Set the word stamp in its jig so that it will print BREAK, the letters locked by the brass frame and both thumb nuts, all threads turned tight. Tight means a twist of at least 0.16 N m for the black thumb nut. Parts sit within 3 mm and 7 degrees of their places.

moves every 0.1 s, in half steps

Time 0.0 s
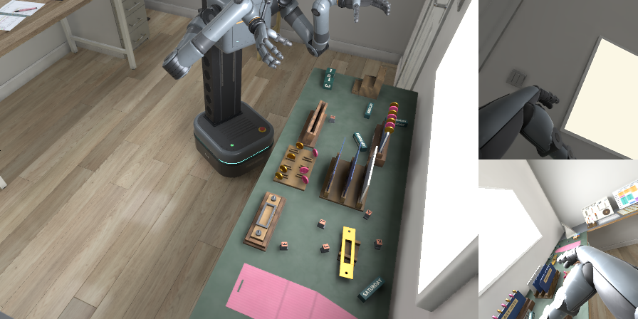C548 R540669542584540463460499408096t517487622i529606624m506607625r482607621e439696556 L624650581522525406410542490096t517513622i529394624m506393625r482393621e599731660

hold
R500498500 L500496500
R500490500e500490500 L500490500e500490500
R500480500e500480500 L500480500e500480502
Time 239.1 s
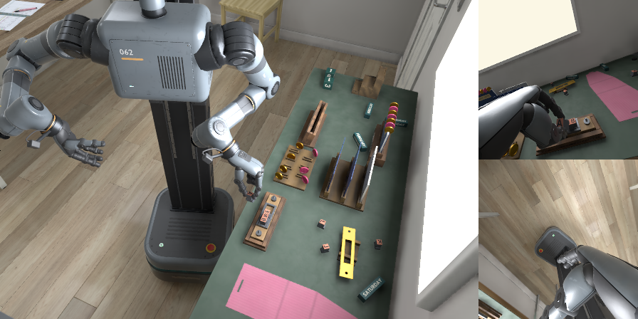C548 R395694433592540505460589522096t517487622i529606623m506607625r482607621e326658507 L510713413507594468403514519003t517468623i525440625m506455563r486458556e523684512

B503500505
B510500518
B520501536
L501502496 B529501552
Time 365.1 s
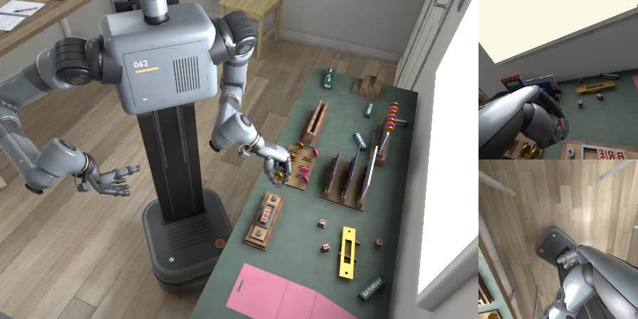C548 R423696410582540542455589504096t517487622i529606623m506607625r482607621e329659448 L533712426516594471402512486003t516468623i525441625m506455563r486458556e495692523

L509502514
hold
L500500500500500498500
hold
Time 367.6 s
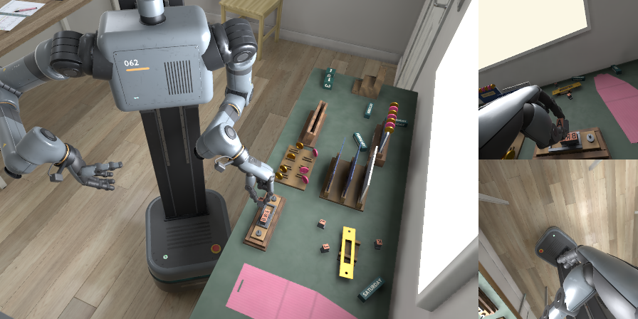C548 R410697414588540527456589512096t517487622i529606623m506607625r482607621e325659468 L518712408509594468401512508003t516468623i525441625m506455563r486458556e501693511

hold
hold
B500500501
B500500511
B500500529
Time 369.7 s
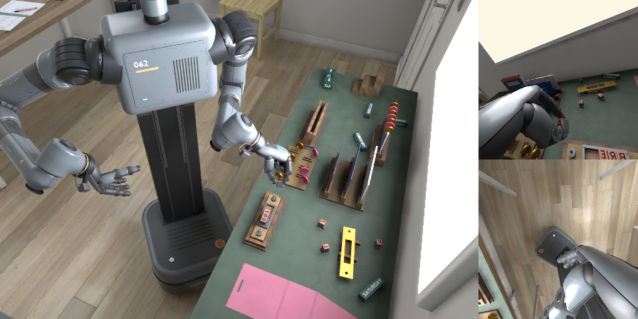C548 R423697410581540542455589504096t517487622i529606623m506607625r482607621e329659448 L533712427516595472402512486003t516468623i525441625m506455563r486458556e494692523

hold
L500500500500500498500
L500500500
hold
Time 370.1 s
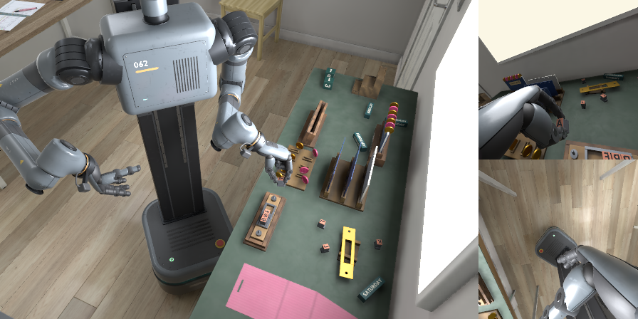C548 R423697409581540542455589504096t517487622i529606623m506607625r482607621e329659448 L534712427517594471402513485003t516468623i525441625m506455563r486458556e494691524

B500500499
B500500489
B500500471
R498500500 B500500454
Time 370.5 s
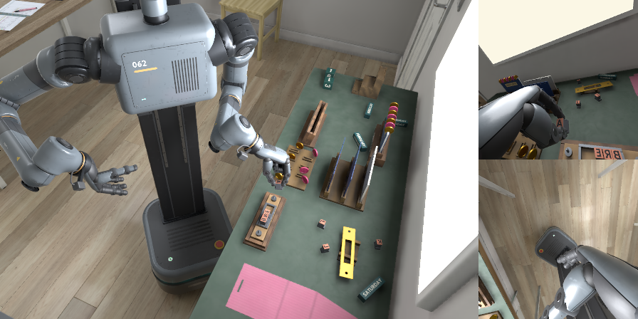C548 R419697410584540538455589506096t517487622i529606623m506607625r482607621e328659451 L531712422515594470401513490003t516468623i525441625m506455563r486458556e496691522

L498498498 B500500447
B500500453
B500500469
B500500489
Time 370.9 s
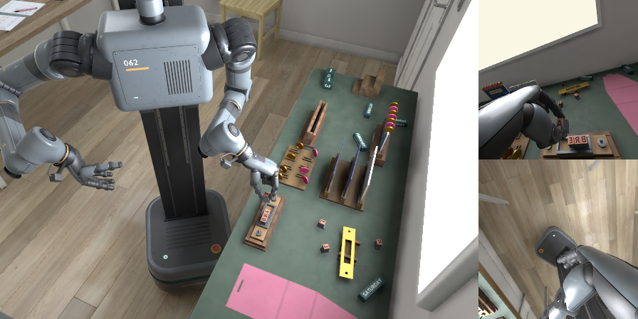C548 R410697414588540527456589512096t517487622i529606623m506607625r482607621e325659468 L522711412512594469401513502003t516468623i525441625m506455563r486458556e500692514

R504500499 L502502502
hold
hold
hold
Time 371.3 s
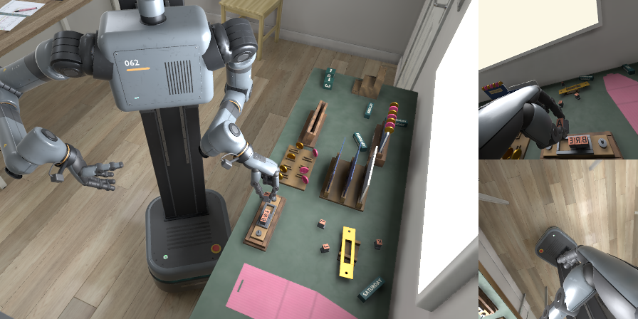C548 R411697414588540528456589511096t517487622i529606623m506607625r482607621e325659467 L522712412512594469401513502003t516468623i525441625m506455563r486458556e500691514

hold
hold
L500500498
L492498492500504502500
L484496483500506502500e514508482
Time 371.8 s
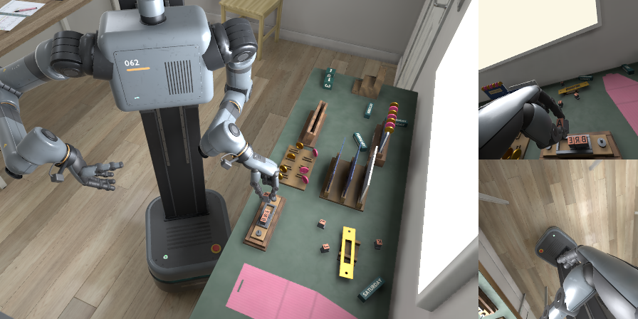C548 R411697414587540528456589511096t517487622i529606623m506607625r482607621e325659467 L522712412511594469401512503003t516468623i525441625m506455563r486458556e500692514

L481498478500508502500e518508479
L483502479500508500500e509506486
L489504488e503504493
L495502497498502500500t505484495
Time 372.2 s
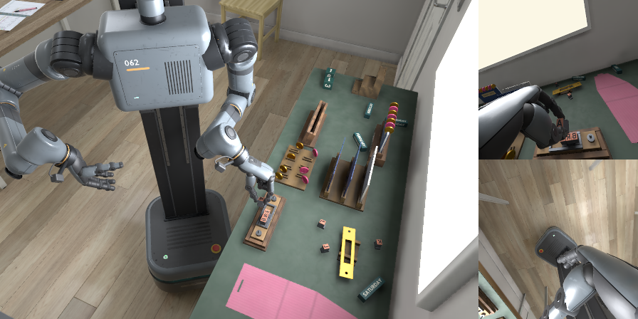C548 R411697414587540528456589511096t517487622i529606623m506607625r482607621e325659467 L518712408509594469401512508003t516468623i525441625m506455563r486458556e502693510

hold
hold
B500500502
B500500512
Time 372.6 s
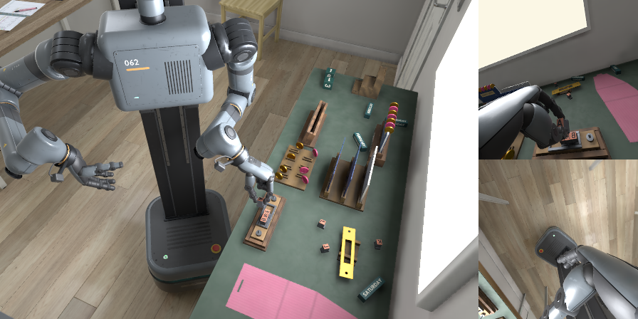C548 R411697414587540528456589511096t517487622i529606623m506607625r482607621e325659467 L518712408509594468401512508003t517468624i525441625m506455563r486458556e503693511

B500500529
R502500500 B500500546
L504500501 B500500552
B500500547
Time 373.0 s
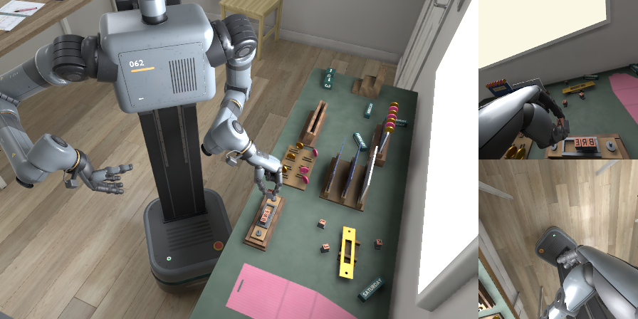C548 R419697411584540538455589506096t517487622i529606623m506607625r482607621e328659454 L527712417513594469401512496004t517468624i525441625m506455563r486458556e499693518

B500500532
L498498500
R496500501 L496498499
hold
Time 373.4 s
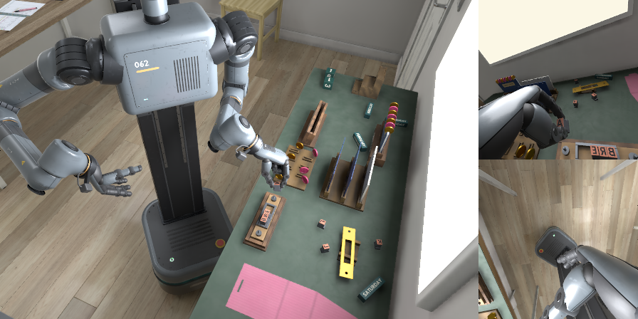C548 R424697409581540543455589503096t517487622i529606623m506607625r482607621e330659447 L530712423514594470401512491004t517468624i525441625m506455563r486458556e497693521

hold
hold
hold
hold
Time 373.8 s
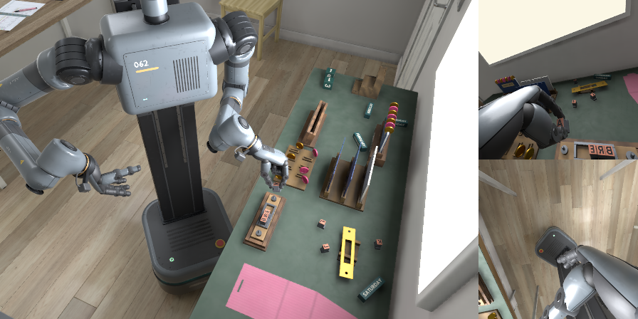C548 R423697410581540542455589504096t517487622i529606623m506607625r482607621e329659448 L530712422514594470401512491004t517468624i525441625m506455563r486458556e497693521

L500500502
L506498509500496500500
L513496520502494500500
L516500525502492500500
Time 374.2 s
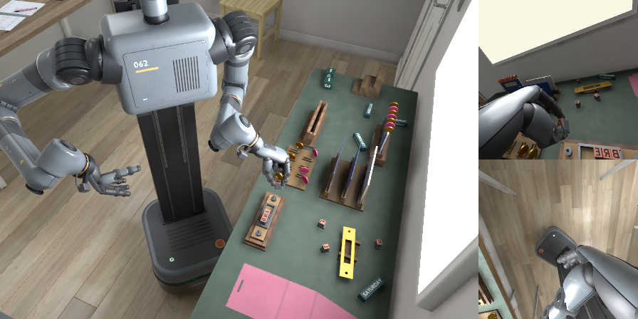C548 R423697409581540542455589504096t517487622i529606623m506607625r482607621e329659448 L532711425515594471401512488004t517468624i525441625m506455563r486458556e497692522

L516504523500492498500
L509502512
L503500505
Lt503484495
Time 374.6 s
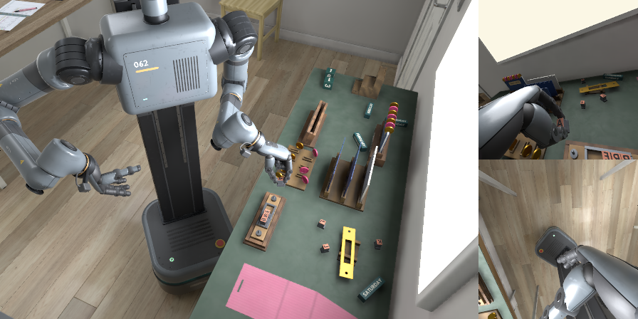C548 R423697410581540542455589504096t517487622i529606623m506607625r482607621e330659448 L534712428517594471402513485004t517468624i525441625m506455563r486458556e496691525

hold
B500500498
B500500488
B500500471
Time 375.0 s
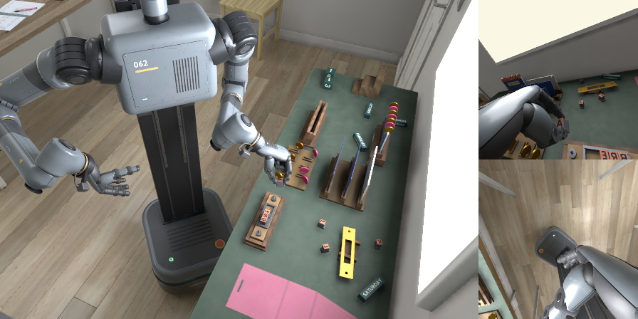C548 R422697410582540541455589505096t517487622i529606623m506607625r482607621e329659449 L533712426516594471402513487003t517468624i525441625m506455563r486458556e497691524

R498500500 L498500498 B500500454
B500500447
L498498498 B500500453
B500500468
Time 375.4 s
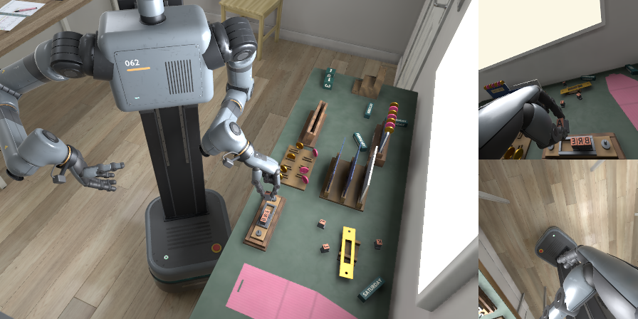C548 R410697414587540528456589511096t517487622i529606623m506607625r482607621e325659465 L522712413512594469401513502003t517468624i525441625m506455563r486458556e502691515

hold
R504500499 L504502501
hold
hold
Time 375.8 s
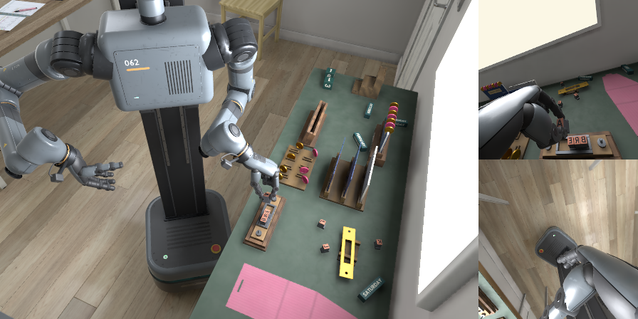C548 R411697414588540527456589511096t517487622i529606623m506607625r482607621e325659468 L522712412511594469401513503003t517468624i525441625m506455563r486458556e502691514

hold
hold
hold
L500500498
L492498492500504502500
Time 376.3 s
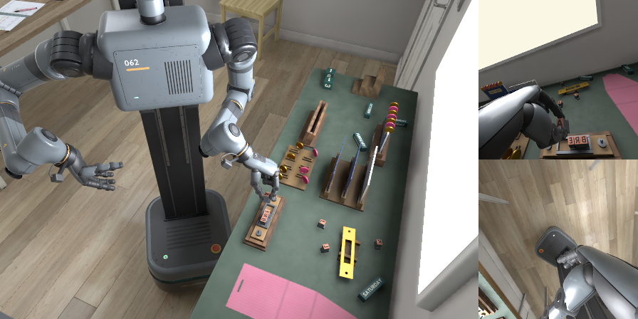C548 R411697414588540528456589511096t517487622i529606623m506607625r482607621e325659467 L522712412512594468401513502003t517468624i525441625m506455563r486458556e502691514

L484496483502506502500
L481498480500506500500
L481502480498508500500
L489504488
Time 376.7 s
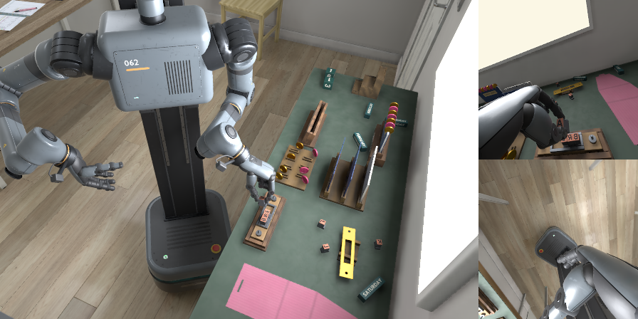C548 R410697414588540528456589511096t517487622i529606623m506607625r482607621e325659467 L518712408509594468401512508003t517468624i525441625m506455563r486458556e502693511

hold
hold
hold
hold
B500500506
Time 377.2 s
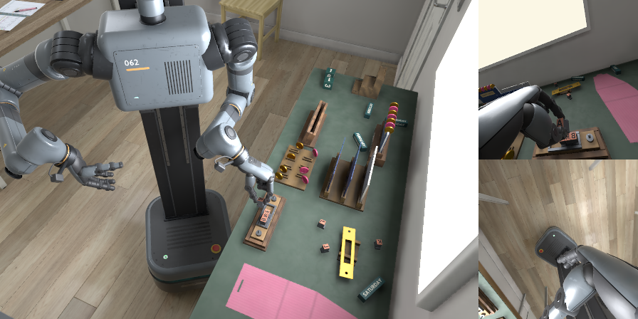C548 R410697414588540528456589511096t517487622i529606623m506607625r482607621e325659467 L518712408509594468401512508003t517468624i525441625m506455563r486458556e502693510

B500500520
B500500538
Lt502484495 B500500551
R504500499 L502500502 B500500551
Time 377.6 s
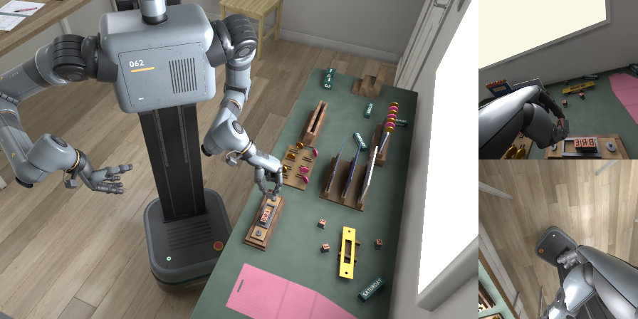C548 R419697411584540538455589506096t517487622i529606623m506607625r482607621e327659456 L527712417513594469401512496003t516468623i525441625m506455563r486458556e499693516

B500500540
B500500521
R496500501 L498498498
hold
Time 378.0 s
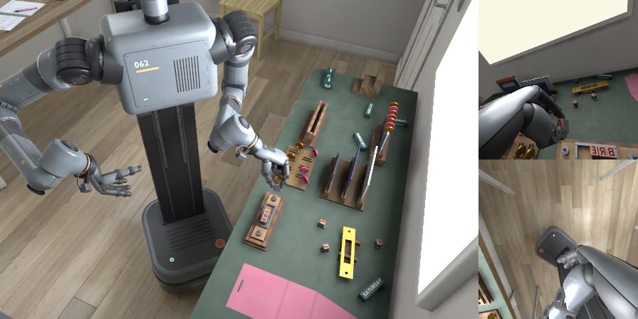C548 R424697409581540543455589503096t517487622i529606623m506607625r482607621e330659447 L530712422514594470401512491003t515468623i525441625m506455563r486458556e496693521

L498500498
hold
hold
hold
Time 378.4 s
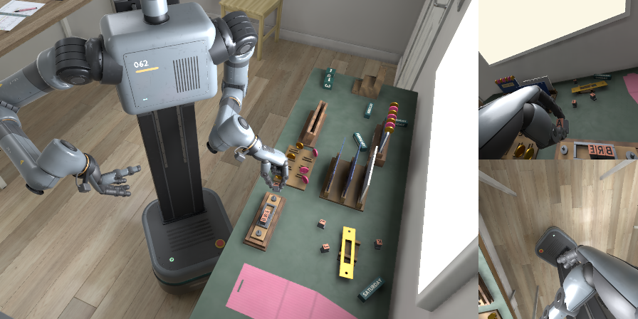C548 R423697409581540542455589504096t517487622i529606623m506607625r482607621e329659448 L530712422514594470401512491003t515468623i525441625m506455563r486458556e497693521

hold
L507498511500496500500t505484495
L513496520502494500500
L516498525502492500500
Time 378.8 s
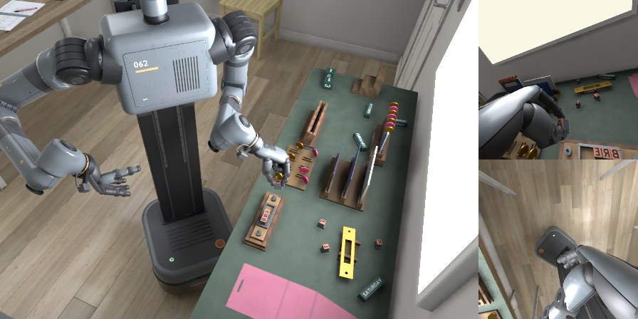C548 R423697409581540542455589504096t517487622i529606623m506607625r482607621e329659448 L532711425515594471402512488003t516468623i525441625m506455563r486458556e496693522

L516504523500492500500
L509504514
L503500505500498498500
hold
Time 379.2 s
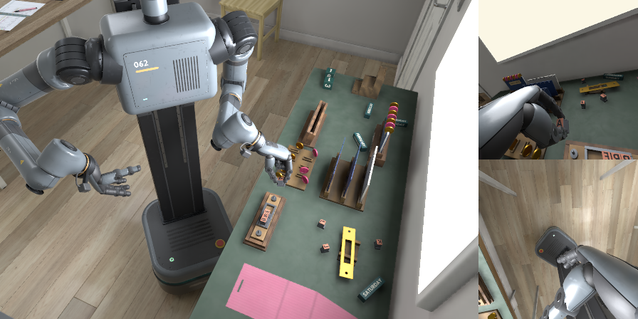C548 R423697410581540542455589504096t517487622i529606623m506607625r482607621e330659448 L534712427517594471402513485003t516468624i525441625m506455563r486458556e495691524

hold
B500500498
B500500489
B500500471
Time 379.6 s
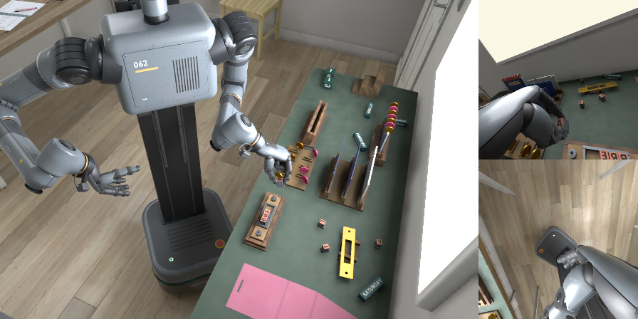C548 R422697410582540541455589504096t517487622i529606623m506607625r482607621e329659449 L533712426516594471402513487003t516468624i525441625m506455563r486458556e496691524

R498500500 L498500498 B500500454
B500500447
B500500453
B500500467
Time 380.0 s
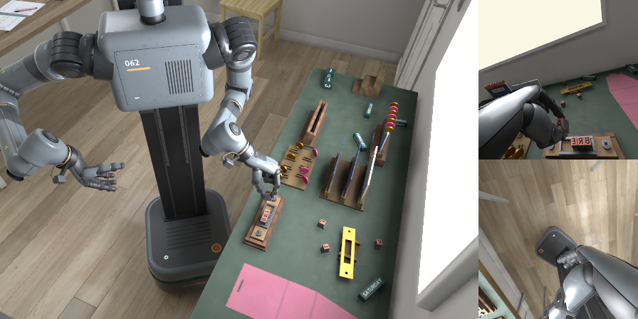C548 R411697414587540528456589511096t517487622i529606623m506607625r482607621e325659465 L522712413512594469401513501003t516468624i525441625m506455563r486458556e501691515

B500500486
R504500499 L504500501
hold
hold
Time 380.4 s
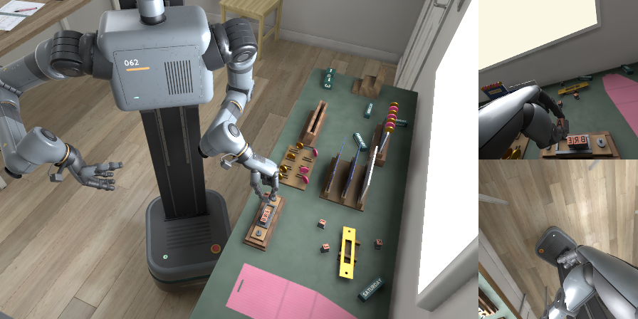C548 R410697414588540527456589512096t517487622i529606623m506607625r482607621e325659468 L522712412512594469401513502003t516468624i525441625m506455563r486458556e501691514

hold
hold
hold
L492498492500504502500
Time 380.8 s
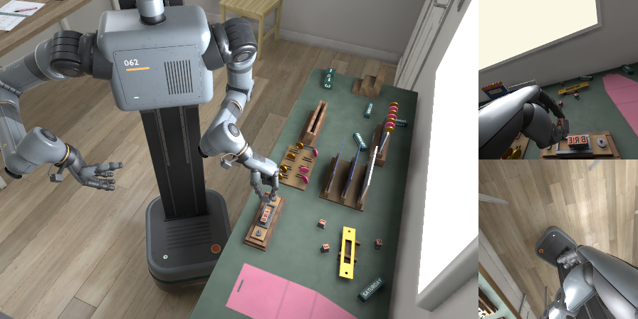C548 R410697414588540527456589512096t517487622i529606623m506607625r482607621e325659468 L522712412511594469401513503003t516468624i525441625m506455563r486458556e501691514

L484498483500506502500
L481500480500508502500
L483502479500508500500
L489502488
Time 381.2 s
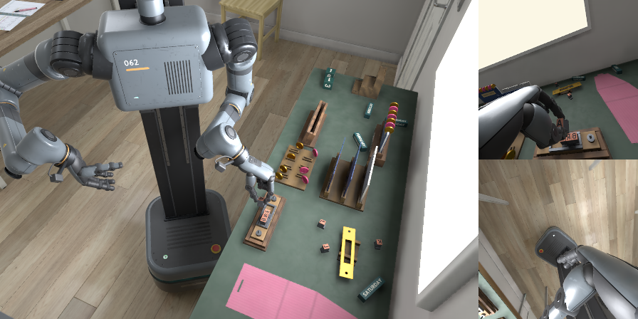C548 R410697414588540527456589512096t517487622i529606623m506607625r482607621e325659468 L518712407509594468401512508003t516468624i525441625m506455563r486458556e501693510

hold
hold
hold
B500500505
B500500519
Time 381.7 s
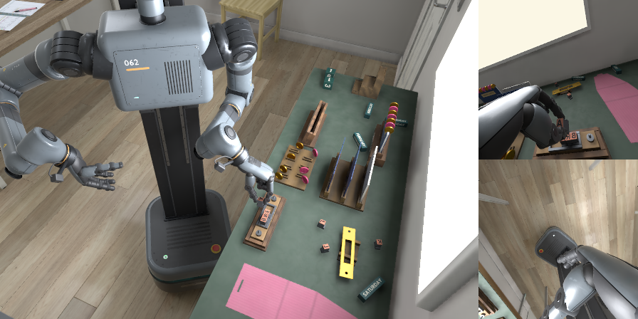C548 R411697414587540528456589511096t517487622i529606623m506607625r482607621e325659467 L518712408509594468401512507003t516468624i525441625m506455563r486458556e501693510

B500500538
L502500502 B500500551
R504500499 B500500552
B500500541
